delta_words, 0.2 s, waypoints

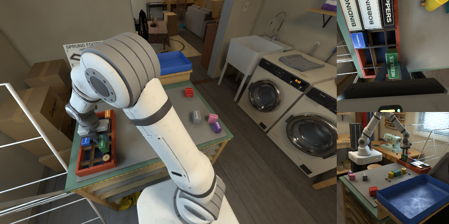R -325 571 342, 0 100 0, 96 0 27, 32. Base. Camera 715, 0 73 68, 100 0 0

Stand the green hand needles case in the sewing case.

R down 6 close 3 B500500500
